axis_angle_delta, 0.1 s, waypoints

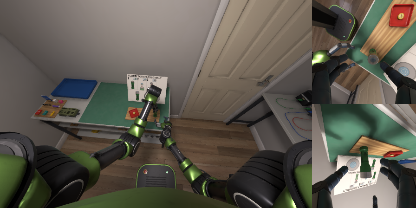R 536 -27 104, 73 41 -54, -49 87 0, 74, tips 0 -46 145, 12 45 146, -12 45 146. L 589 40 231, -13 -5 -99, 91 40 -14, 75, tips 0 46 145, 12 -45 147, -12 -46 147. Camera 106 1 966, 57 2 -82, 3 -100 0

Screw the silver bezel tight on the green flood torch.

done
